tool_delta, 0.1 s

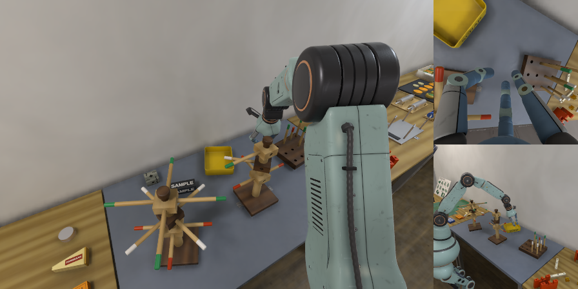R 197 551 639, 6 94 32, 95 -15 27, 29, tips 0 -32 146, 14 13 156, -15 8 156. Base. Head -29 42. Camera 730, 0 67 74, 100 0 0

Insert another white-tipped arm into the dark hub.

R496529503493515508499t500501500i500500500m500500500 B500500500 E501500
